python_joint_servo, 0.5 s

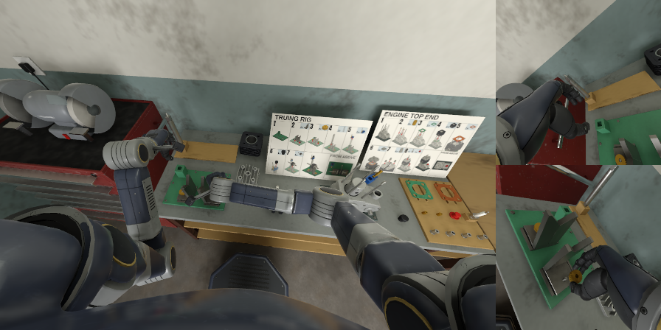R joints -10 46 -81 77 14 -66 59, 400 179 79, 0 -1 -100, 84 54 0, 22, tips 15 28 124, 24 65 126, 6 66 125, -10 43 56, -22 42 51. L joints 49 15 -28 123 9 -85 1, 463 336 257, 22 7 -97, -94 -26 -23, 46, tips 15 -16 125, 23 -77 126, 7 -78 125, -10 -40 66, -22 -39 60. Torso joints 660. Base. Camera 105 10 730, 56 6 -82, 11 -99 0
right.servo_j([-0.169, 0.796, -1.411, 1.341, 0.239, -1.151, 1.029])
right.gripper.move(0.022)
right.move_thumb(0.015, 0.028, 0.124)
right.move_index(0.024, 0.065, 0.126)
right.move_middle(0.006, 0.066, 0.125)
right.move_ring(-0.010, 0.043, 0.056)
right.move_little(-0.022, 0.042, 0.051)
left.servo_j([0.852, 0.260, -0.496, 2.140, 0.152, -1.482, 0.010])
left.gripper.move(0.046)
left.move_thumb(0.015, -0.016, 0.125)
left.move_index(0.023, -0.077, 0.126)
left.move_middle(0.007, -0.078, 0.125)
left.move_ring(-0.010, -0.040, 0.066)
left.move_little(-0.022, -0.039, 0.060)
torso.move(0.660)
base.move(0.000, 0.000, 0.000)

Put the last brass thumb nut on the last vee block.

right.servo_j([-0.178, 0.777, -1.423, 1.307, 0.221, -1.104, 1.042])
right.gripper.move(0.008)
right.move_thumb(0.017, 0.043, 0.120)
right.move_index(0.022, 0.057, 0.123)
right.move_middle(0.006, 0.060, 0.123)
right.move_little(-0.021, 0.041, 0.052)
left.move_little(-0.021, -0.039, 0.060)
